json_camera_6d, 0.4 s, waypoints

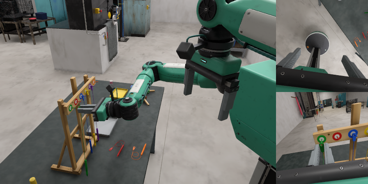R -236 71 863, -97 2 25, 21 -47 85, 12. L 158 22 490, 0 87 50, -45 -44 78, 110. Camera 914, 1 -87 -50
{"right": {"position": [-0.236, 0.071, 0.863], "rotation": [-0.139, -0.880, -0.454, 0.213, -0.474, 0.854], "gripper": 0.012}, "left": {"position": [0.158, 0.022, 0.490], "rotation": [-0.894, 0.220, -0.391, -0.448, -0.444, 0.776], "gripper": 0.110}}

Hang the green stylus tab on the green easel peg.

{"right": {"position": [-0.248, 0.072, 0.866], "rotation": [-0.139, -0.880, -0.454, 0.213, -0.474, 0.854], "gripper": 0.000}, "left": {"position": [0.158, 0.022, 0.490], "rotation": [-0.894, 0.219, -0.391, -0.448, -0.445, 0.775], "gripper": 0.110}}
